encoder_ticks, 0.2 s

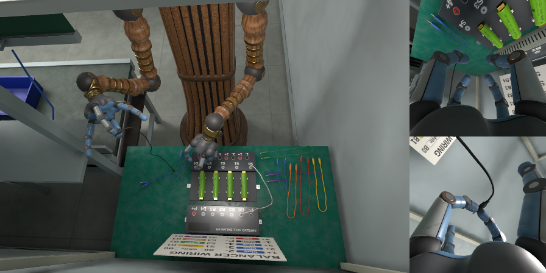R joints 36 3 -6 144 69 -77 -26, 592 -240 676, 81 58 -1, 5 -7 100, 5, tips 0 -12 161, 116 0 177, 0 12 161, -115 0 177. L joints -60 -9 32 119 12 -82 -59, 534 -8 218, 36 -35 -87, 6 93 -35, 60, tips 0 40 179, 40 0 179, 0 -40 179, -40 0 179. Torso joints 623. Base. Camera 927 174 1466, -39 -11 -92, -5 99 -10
2460,2079,1979,3688,2836,1173,1755,5,0,-12,161,116,0,177,0,12,161,-115,0,177,1370,1942,2414,3403,2189,1118,1377,60,0,40,179,40,0,179,0,-40,179,-40,0,179,623,0,0,2048

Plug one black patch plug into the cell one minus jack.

2508,2120,1921,3689,2823,1173,1798,0,0,-1,153,116,0,176,-1,-5,147,-116,0,177,1350,1979,2383,3361,2145,1134,1413,60,0,39,179,40,0,179,0,-40,179,-40,0,179,623,0,0,2048
